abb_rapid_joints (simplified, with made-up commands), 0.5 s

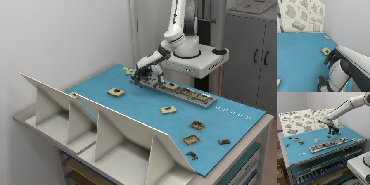R joints -28 14 114 -64 69 100, 567 117 60, 5 2 -100, 46 -89 1, 33, tips 22 29 160, 22 104 161, 9 62 105, -14 58 94, -30 56 84. Torso joints 427. Base. Camera 1700 1137 904, -63 -60 -50, -66 75 -7
MoveAbsJ [-28.1,14.0,114.4,-64.2,69.3,99.6], v10, fine, tool0;
g_MoveTo 32.5;
Set_thumb [22.3,29.3,160.3];
Set_index [22.5,104.1,161.3];
Set_middle [9.0,62.1,105.3];
Set_ring [-13.9,57.6,93.5];
Set_little [-30.4,55.6,84.3];
Set_torso [427.5];
Set_base [0.0,0.0,0.0];

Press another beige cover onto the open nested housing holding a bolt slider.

MoveAbsJ [-7.1,14.9,113.8,-62.8,39.4,79.2], v400, fine, tool0;
g_MoveTo 32.4;
Set_thumb [21.8,29.4,160.4];
Set_index [22.5,104.2,161.4];
Set_middle [8.8,62.2,104.7];
Set_ring [-13.9,57.5,93.2];
Set_little [-29.6,55.5,84.1];
Set_base [-0.2,0.0,0.0];
